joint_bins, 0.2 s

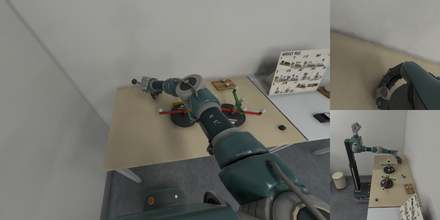R joints 82 0 -121 41 -114 58 -87, 735 -23 24, 1 0 -100, 85 -53 1, 18, tips 15 31 124, 24 63 125, 6 64 125, -10 41 56, -22 41 51. Torso joints 793. Base. Head -8 52. Camera 130 -12 628, 61 -8 -79, -14 -99 0

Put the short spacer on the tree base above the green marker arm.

137 135 129 144 128 134 133 9 128 128 128 128 128 128 128 128 128 128 128 128 128 128 128 128 128 128 128 128 128
